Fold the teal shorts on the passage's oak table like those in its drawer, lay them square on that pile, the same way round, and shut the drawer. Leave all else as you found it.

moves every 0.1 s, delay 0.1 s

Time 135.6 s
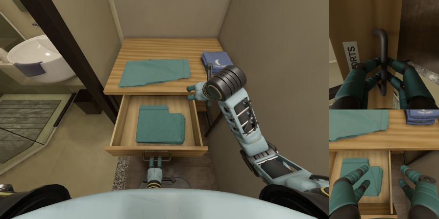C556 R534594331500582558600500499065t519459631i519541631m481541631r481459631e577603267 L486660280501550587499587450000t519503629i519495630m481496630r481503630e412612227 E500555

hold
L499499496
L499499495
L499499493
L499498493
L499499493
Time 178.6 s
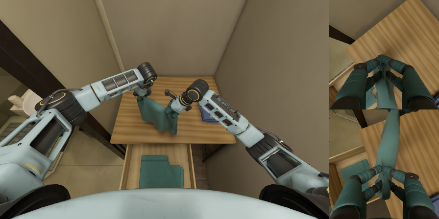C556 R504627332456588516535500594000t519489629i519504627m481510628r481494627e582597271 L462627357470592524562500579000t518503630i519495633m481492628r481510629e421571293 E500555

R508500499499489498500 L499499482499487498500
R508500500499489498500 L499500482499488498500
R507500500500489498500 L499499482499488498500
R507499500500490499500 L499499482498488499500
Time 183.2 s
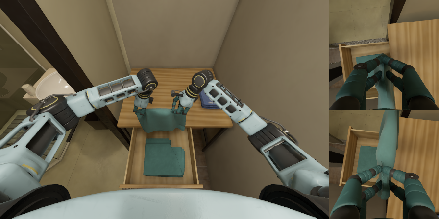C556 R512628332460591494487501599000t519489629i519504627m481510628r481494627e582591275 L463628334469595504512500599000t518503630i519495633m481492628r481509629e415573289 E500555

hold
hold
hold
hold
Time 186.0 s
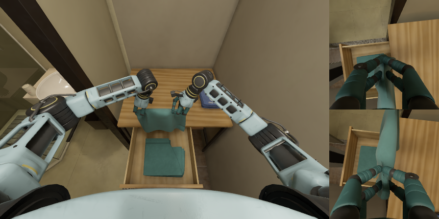C556 R512627333460591495487500599000t519489629i519504627m481510628r481494627e582591277 L463628334469595504512500599000t518503630i519495633m481492628r481509629e415573291 E500555

hold
hold
hold
hold
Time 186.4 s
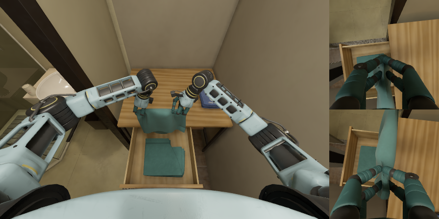C556 R512627333460591495487500599000t519489629i519504627m481510628r481494627e582591277 L463628334469595504512500599000t518503630i519495633m481492628r481509629e415573291 E500555

hold
hold
hold
hold
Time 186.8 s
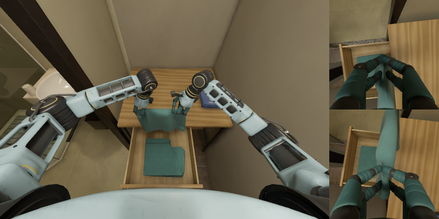C556 R512627333460591495487500599000t519489629i519504627m481510628r481494627e582591277 L463628334469595504512500599000t518503630i519495633m481492628r481509629e415573291 E500555

hold
hold
hold
hold
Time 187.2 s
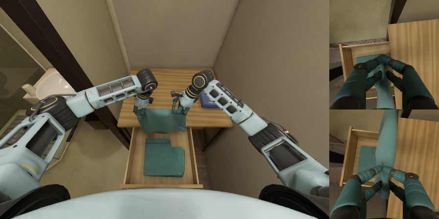C556 R512627333460591495487500599000t519489629i519504627m481510628r481494627e582591277 L463628334469595504512500599000t518503630i519495633m481492628r481509629e415573291 E500555

hold
hold
hold
hold
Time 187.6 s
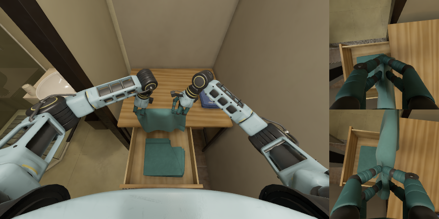C556 R512627333460591495487500599000t519489629i519504627m481510628r481494627e582591277 L463628334469595504512500599000t518503630i519495633m481492628r481509629e415573291 E500555

hold
hold
hold
hold
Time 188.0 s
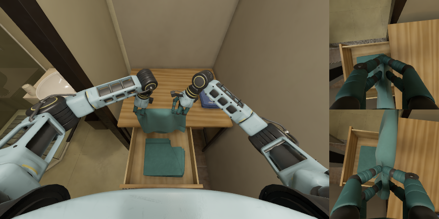C556 R512627333460591495487500599000t519489629i519504627m481510628r481494627e582591277 L463628334469595504512500599000t518503630i519495633m481492628r481509629e415573291 E500555

hold
hold
hold
hold
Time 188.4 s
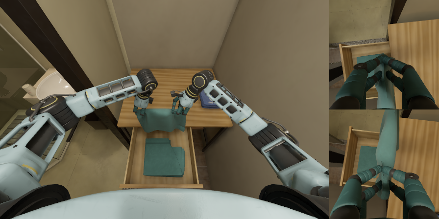C556 R512627333460591495487500599000t519489629i519504627m481510628r481494627e582591277 L463628334469595504512500599000t518503630i519495633m481492628r481509629e415573291 E500555

hold
hold
hold
hold
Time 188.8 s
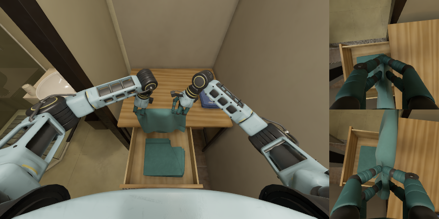C556 R512627333460591495487500599000t519489629i519504627m481510628r481494627e582591277 L463628334469595504512500599000t518503630i519495633m481492628r481509629e415573291 E500555

R500502499e499503501 L500502499e501503501
R500508499e499509501 L500508499e501509501
R500516499e499517501 L500517499e501517500
R500524499e499523501 L500525499e501524500
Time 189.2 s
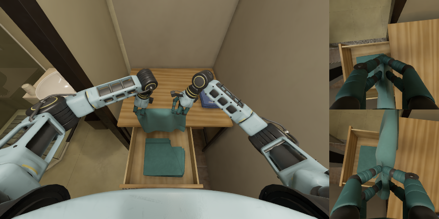C556 R512627333460591495487500599000t519489629i519504627m481510628r481494627e582591277 L463628334469595504512500599000t518503630i519495633m481492628r481509629e415573291 E500555

R500531498e498528500 L499531498e502529500
R500532498e499529500 L499532498e501530500
R500531498e499529500 L499531498e501530500
R500528499e499528501 L500528499e501529500
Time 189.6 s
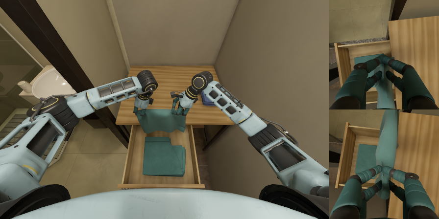C556 R512629332460591495487500599000t519489629i519504627m481510628r481494627e582591277 L463629334469595504512500599000t518503630i519495633m481492628r481509629e415573291 E500555

R500528499e498528501 L500528499e502528500
R500525499e499527501 L500525499e501527501
R500527499e499527501 L500527499e501527500
R500526499e499527501 L500526498e501527500
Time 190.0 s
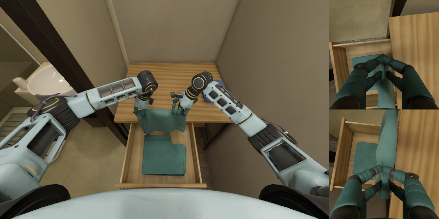C556 R512629333460591495487500599000t519489629i519504627m481510628r481494627e582591277 L463629334469595504512500599000t518503630i519495633m481492628r481509629e415573291 E500555

R500526499e499526501 L500525498e501527500
R500525499e499526501 L499525498e501526500
R500522498e499525502 L499522499e501525501
R500517498e500523502 L499517499e500522501
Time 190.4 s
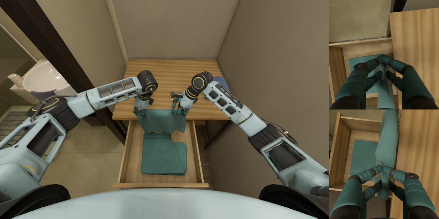C556 R512629333460591495487500599000t519489629i519504627m481510628r481494627e582591277 L463629334469595504512500599000t518503630i519495633m481492628r481509629e415574291 E500555

L500509499
hold
hold
hold
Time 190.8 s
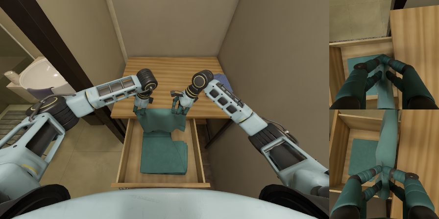C556 R512627333460591495487500599000t519489629i519504627m481510628r481494627e582591277 L463628334469595504512500599000t518503630i519495633m481492628r481509629e415573291 E500555

hold
hold
hold
hold
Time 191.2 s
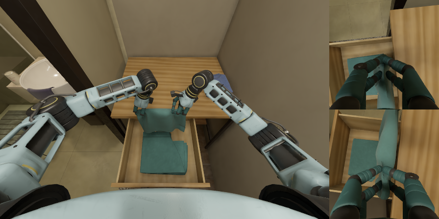C556 R512627333460591495487500599000t519489629i519504627m481510628r481494627e582591277 L463628334469595504512500599000t518503630i519495633m481492628r481509629e415573291 E500555

hold
hold
hold
hold
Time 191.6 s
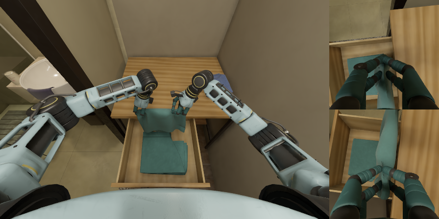C556 R512627333460591495487500599000t519489629i519504627m481510628r481494627e582591277 L463628334469595504512500599000t518503630i519495633m481492628r481509629e415573291 E500555

hold
hold
hold
hold
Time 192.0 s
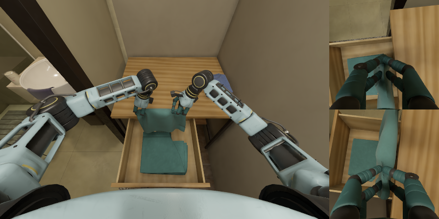C556 R512627333460591495487500599000t519489629i519504627m481510628r481494627e582591277 L463628334469595504512500599000t518503630i519495633m481492628r481509629e415573291 E500555

hold
hold
hold
R501500499
L500500499
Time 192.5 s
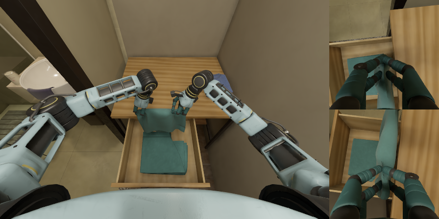C556 R512627333460591495487500599000t519489629i519504627m481510628r481494627e582591277 L463628334469595504512500599000t518503630i519495633m481492628r481509629e415573291 E500555

R501501500 L501501499500499501500
R501502500 L501502500
R502504500 L502503500500499502500
R503505500501501500500 L502504501501500502500
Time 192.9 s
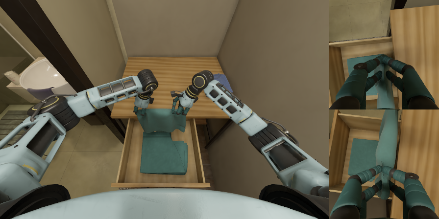C556 R513628333460591495487500599000t519489629i519504627m481510628r481494627e582591277 L463628334468595504511500599000t518503630i519495633m481492628r481509629e416573291 E500555

R503506500 L503505500501500502500
R504506501 L503506500501500502500
R504507501501501500500 L503507500501499503500
R504508501 L503507501502499503500
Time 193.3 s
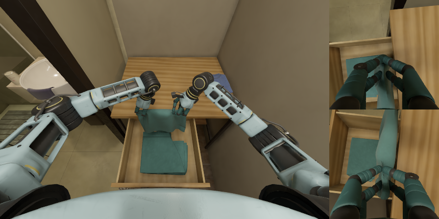C556 R513630333459591496488499599000t519489629i519504627m481510628r481494627e583592276 L464630335466594504511500599000t518503630i519495633m481492628r481509629e418574292 E500555

R504509500501501499500 L504508500502499503500
R504509500502501499500 L504509500502499503500
R504510500 L504509500502499503500
R504510500502501500500 L503510499502500503500
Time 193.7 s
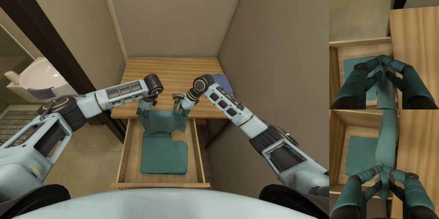C556 R515633334460592497489498599000t519489629i519504627m481510628r481494627e583593275 L465633335462592506510498599000t518503630i519495633m481492628r481509629e421575292 E500555

R503511499502501500500 L503510499502500503500
R502511499503501500500 L502511499503500503500
R501512498 L501511499503499503500
R501511498503500500500 L500511498503500502500
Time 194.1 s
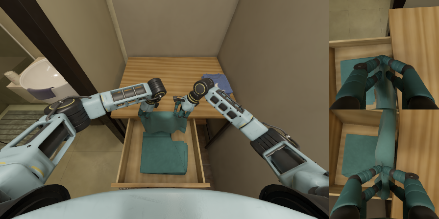C556 R516637334460591500491496599000t519489629i519504627m481510628r481494627e584594273 L466637336459591508510496599000t518503630i519495633m481492628r481509629e424576292 E500555

R501511498503500500500 L500511497503500502500
R501512497504500500500 L500511496504500501500
R500512496504500500500 L500512495504499502500
R500512495505500499500 L500512495505500501500
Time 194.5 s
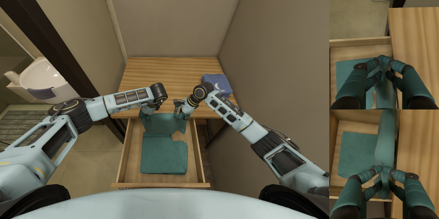C556 R516642334459591503491493599000t519489629i519504627m481510628r481494627e585595271 L467641335457590511510493599000t518503630i519495633m481492628r481509629e425578292 E500555

R500511494505500499500 L500512494505500501500
R500511493505500500500 L500511493505500501500
R500511493505500500500 L499511492505500501500
R499511492505500500500 L499510493505500501500
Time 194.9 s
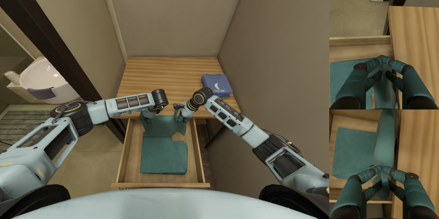C556 R516646333460591508491487599000t519489629i519504627m481510628r481494627e586597268 L467645334456588516510487599000t518503630i519495633m481492628r481509629e424580291 E500555

R500510492505500500500 L499510492505500500500
R500510492504500500500 L499510492504499500500
R500509492504500500500 L499510491504499500500
R500509490503500499500 L500509491504500500500e499501499
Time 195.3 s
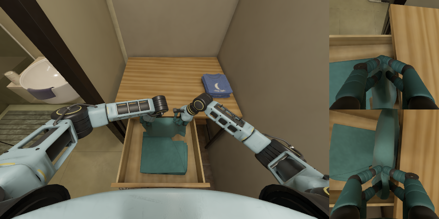C556 R516649330459591513491482598000t519489629i519504627m481510628r481494627e588598265 L467649332455587520510482598000t518503630i519495633m481492628r481509629e424582289 E500555

R500508490504500499500 L500508490503500500500e498499500
R500507489 L499507489503500500500e498497501
R500507488503500500500 L499506489503500500500
R500506488503500500500 L499506488503500500500
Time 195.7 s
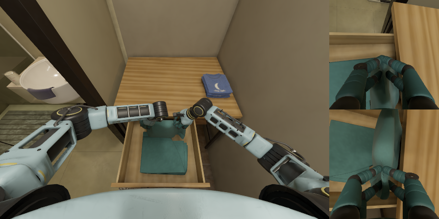C556 R516652328460590516491479597000t519489629i519504627m481510628r481494627e589599262 L467652329455586524510478597000t518503630i519495633m481492628r481509629e423581289 E500555

R500506488503500500500 L499506488
R500505489503500500500 L499506488502500500500
R500504489502500500500 L499505489502500500500
R500504490502500500500 L499505490502500500500e499499501
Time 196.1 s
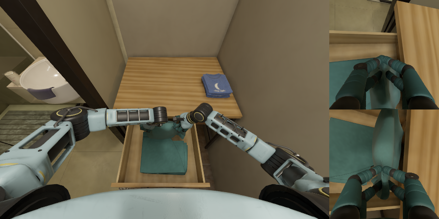C556 R516655324460590519491476597000t519489629i519504627m481510628r481494627e591600258 L467654325455585527510476596000t518503630i519495633m481492628r481509629e422583289 E500555

R499503490502500500500 L499503491502499500500e500496503
R500503491 L499503492502499500500e500494504
R500502493502500499500 L500502492
R500502494 L500502493501500500500
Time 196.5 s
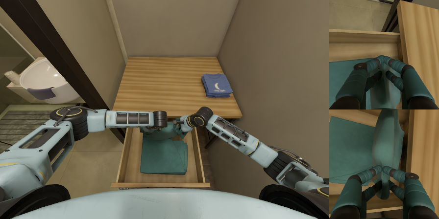C556 R516656321460589521491474596000t519489629i519504627m481510628r481494627e592600256 L466655323455585528510473596000t518503630i519495633m481492628r481509629e422581289 E500555

R500501495
R500500496501500500500 L499500497
hold
L499500498
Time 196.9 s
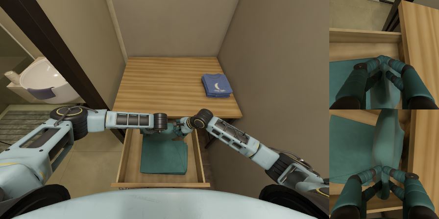C556 R516656320460589522491473596000t519489629i519504627m481510628r481494627e593600255 L467656321455585529510473596000t518503630i519495633m481492628r481509629e422581289 E500555

hold
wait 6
R500500499
R500500498 L499500498
R500501496 L499501496
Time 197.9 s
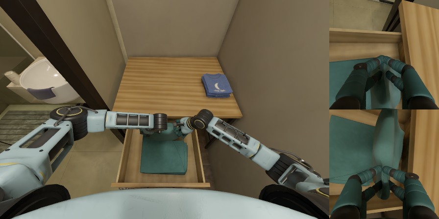C556 R516656320460589522491473596000t519489629i519504627m481510628r481494627e593600255 L467656321455585529510473596000t518503630i519495633m481492628r481509629e422581289 E500555

R500502495 L499502494501500500500
R500503493 L499503493
R500503492 L499503492
R500504490501500500500 L499504491501499500500
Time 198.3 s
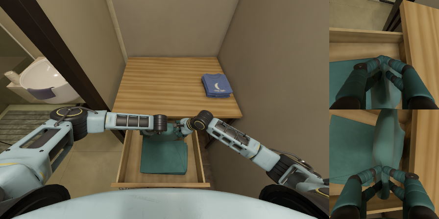C556 R516657319460589522491472596000t519489629i519504627m481510628r481494627e593601254 L466657320455584529510472595000t518503630i519495633m481492628r481509629e421582289 E500555

R500505490 L499505490
R500506489 L500506489
R499506487501500500500 L500506487501500500500e501500500
R499507486 L499507486e501498501
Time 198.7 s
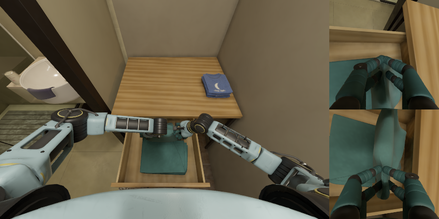C556 R516659316460589522491472596000t519489629i519504627m481510628r481494627e594601252 L466658317455584530510471595000t518503630i519495633m481492628r481509629e421583288 E500555

R499507485502500499500 L499507485501500500500e502497502
R500508485 L499508485501500500500e501500500
R500508484 L499509484
R500508484501500500500 L499509484501500500500
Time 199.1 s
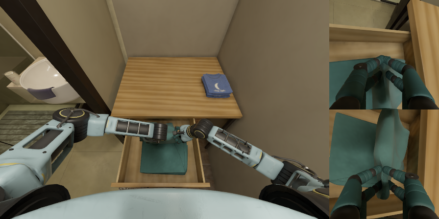C556 R515662311460589524491470595000t519489629i519504627m481510628r481494627e595601248 L466661312455584531510470595000t518503630i519495633m481492628r481509629e422583288 E500555

R499509484 L499510484
R500510484 L500510483
R500510483 L500510483e503503499
R500510483 L500510482e505499502
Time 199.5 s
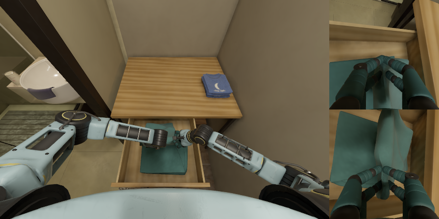C556 R515665306460588524491470595000t519489629i519504627m481510628r481494627e596602245 L466665307455583532510469595000t518503630i519495633m481492628r481509629e422586287 E500555

R500510482 L499510483e505499502
R499510483 L499510483e504502500
R499510483 L499510483
R500510483 L499511483500500499500
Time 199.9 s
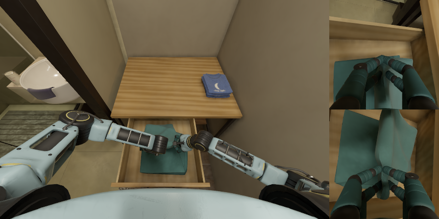C556 R515669301460588524491470595000t519489629i519504627m481510628r481494627e596602242 L466668302455583532510469595000t518503630i519495633m481492628r481509629e424586287 E500555

R500510483 L499510484
R500510484 L499510484
R500510485 L499510485
R500509486 L499510486
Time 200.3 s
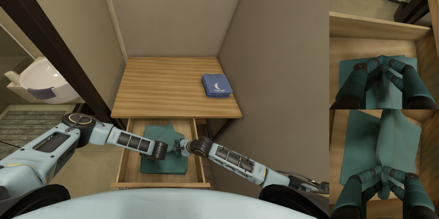C556 R515672296460588524491470595000t519489629i519504627m481510628r481494627e597603239 L466672297456584532510469595000t518503630i519495633m481492628r481509629e424588286 E500555

R500508486 L499509486500500499500
R500508487 L499508487
R500507488 L499507488
R500507489 L499507490
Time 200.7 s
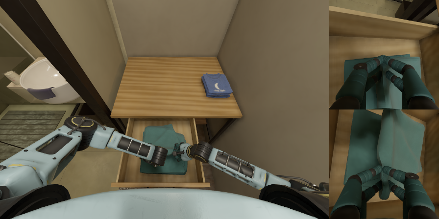C556 R515675292460588524491470595000t519489629i519504627m481510628r481494627e597603236 L466675293456584532510469595000t518503630i519495633m481492628r481509629e425590284 E500555

R500506490 L499506490
R500505492 L499505492
R500504494 L499504494
R500502495 L499503495
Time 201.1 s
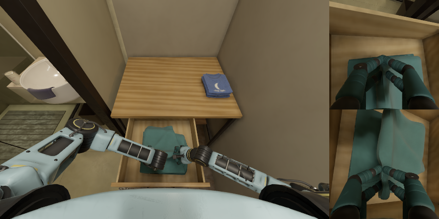C555 R515677289460588524491470595000t519489629i519504627m481510628r481494627e597603235 L466677290456584532510469595000t518503630i519495633m481492628r481509629e425592283 E500555

R500501496
L500501497
hold
hold
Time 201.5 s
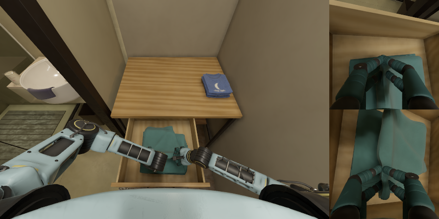C555 R515678288460588524491470595000t519489629i519504627m481510628r481494627e597603234 L466678289456584532510469595000t518503630i519495633m481492628r481509629e425592283 E500555

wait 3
R499500499501500500500 L499500499500500499500
R499501498 L498500498
R498502496 L498501497
R498502495 L498502495
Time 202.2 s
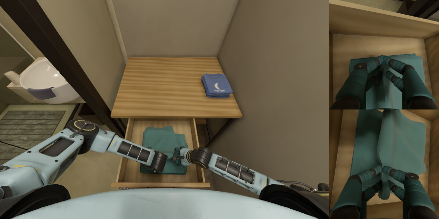C555 R515678288460588525491469595000t519489629i519504627m481510628r481494627e596603234 L466678289457584532510469595000t518503630i519495633m481492628r481509629e425592283 E500555

R498503494 L497503494
R497504493500500499500 L497504492
R497505491 L496505491
R496505490 L496505491
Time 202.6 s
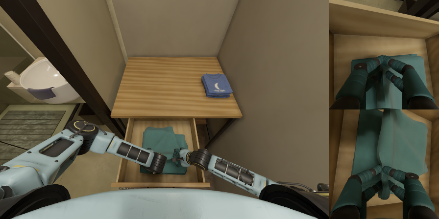C555 R514679286460588525491469595000t519489629i519504627m481510628r481494627e596604233 L465679287457585532510469595000t518503630i519495633m481492628r481509629e425593282 E500555

R496506490501500499500 L496506491
R497506490 L497506490
R498507490 L498506490
R498507490500500499500 L498506490
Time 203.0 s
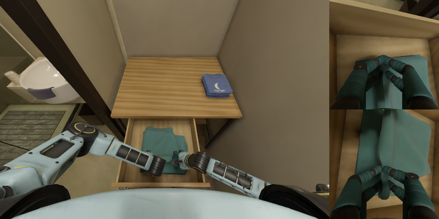C555 R513682283461588525490469595000t519489629i519504627m481510628r481494627e595605231 L464681284457584532510469595000t518503630i519495633m481492628r481509629e425594281 E500555

R498507490 L499506490
R499506490 L499507490
R499506491500501499500 L499507491
R500506491 L499507491
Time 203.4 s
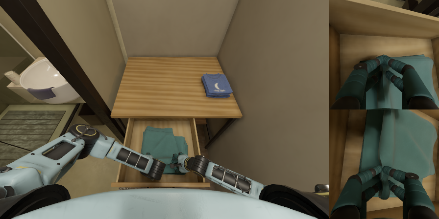C555 R513684280462589525490469595000t519489629i519504627m481510628r481494627e594605229 L464683281457584532510469595000t518503630i519495633m481492628r481509629e425596279 E500555

R500506492 L499506492500500499500
R500506493 L499506493
R500506493500500499500 L500505493500501499500
R500505494 L499505494
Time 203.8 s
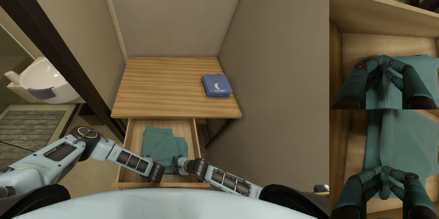C555 R513686278462589525491469595000t519489629i519504627m481510628r481494627e593606227 L464686279458585532510469595000t518503630i519495633m481492628r481509629e425597278 E500555

R500504495 L500504495
R500503496 L499503496500500499500
L500502497
R499501497e501499502 L499501497
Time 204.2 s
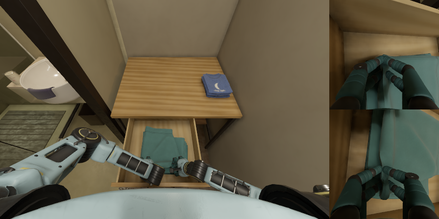C555 R513688276463589525491469595000t519489629i519504627m481510628r481494627e592606227 L464687278458585532510469594000t518503630i519495633m481492628r481509629e426598278 E500555

hold
R500500499
hold
hold
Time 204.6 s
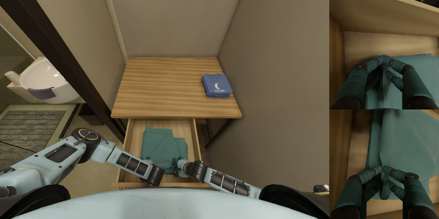C555 R513688276463589526491469595000t519489629i519504627m481510628r481494627e593606227 L464687277459585532510469595000t518503630i519495633m481492628r481509629e426598278 E500555

hold
R500500498 L500500499499500500500
R500500498500500499500
R499500497499501499500 L499500498498500501500
R499499496498501499500 L499500497498500500500
